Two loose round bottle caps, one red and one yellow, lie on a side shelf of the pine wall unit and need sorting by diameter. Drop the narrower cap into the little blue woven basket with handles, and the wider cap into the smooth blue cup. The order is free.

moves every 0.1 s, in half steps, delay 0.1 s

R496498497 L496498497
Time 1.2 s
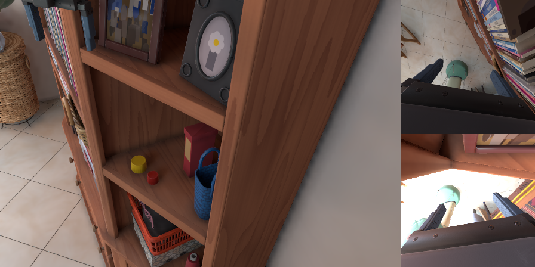C541 R435577408500600500596500473110e432541283 L342584529500600500596500472110e222548489

R496502497 L496500497
R496512497e506516515 L496512497e517524502
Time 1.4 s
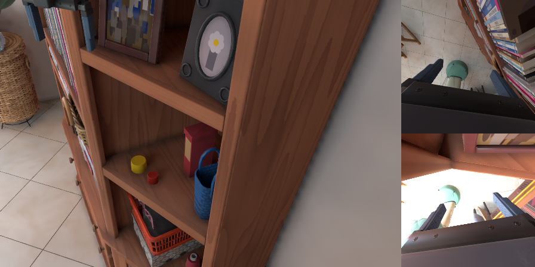C541 R435577408500600500596500473110e432541283 L342584529500600500596500472110e222548489

R496528497e506532515 L496530497e519542501
R496542497e508544514 L496544500e517554502
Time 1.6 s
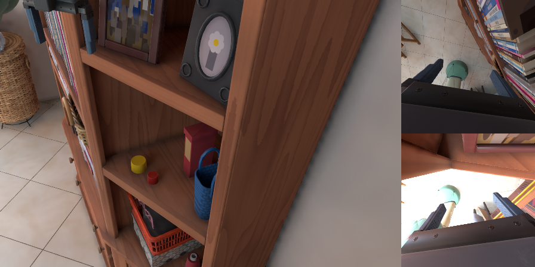C541 R435580408500600500596500473110e432545283 L342588528500600500596500472110e222552489

R497552499e509548513 L497552499e516556505
R497546499e509544513 L497546499e515552503
